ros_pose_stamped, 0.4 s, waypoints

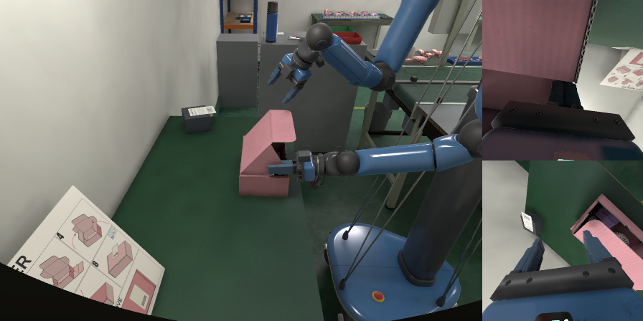R 524 -107 266, 44 -31 -84, -58 62 -53, 77. L 546 129 108, 99 -3 -13, 3 100 2, 6. Base. Camera 591 887 648, 5 -83 -56, -100 -6 -1
right_pose: {position: {x: 0.5244, y: -0.1075, z: 0.2655}, orientation: {x: -0.366, y: 0.888, z: -0.236, w: 0.149}}
right_gripper: {position: 0.0770}
left_pose: {position: {x: 0.5462, y: 0.1287, z: 0.1084}, orientation: {x: 0.018, y: 0.750, z: -0.002, w: 0.661}}
left_gripper: {position: 0.0061}
base: {forward: 0.0000, left: 0.0000, turn_left: 0.000}

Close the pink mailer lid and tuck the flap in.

right_pose: {position: {x: 0.5404, y: -0.0151, z: 0.2430}, orientation: {x: -0.656, y: 0.746, z: -0.093, w: 0.074}}
left_pose: {position: {x: 0.5464, y: 0.1288, z: 0.1088}, orientation: {x: 0.017, y: 0.750, z: -0.004, w: 0.661}}
left_gripper: {position: 0.0002}
base: {forward: -0.0001, left: -0.0006, turn_left: -0.001}
